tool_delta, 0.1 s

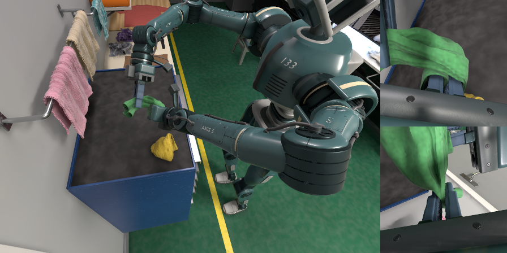R -152 448 439, -12 71 -69, 54 -54 -65, 7. L -106 507 461, -56 52 65, 81 53 27, 4. Base. Camera 1639, 3 79 62, 100 -4 0

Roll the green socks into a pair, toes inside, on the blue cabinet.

R503498511500505500499 L500500500500500503499 B500500500
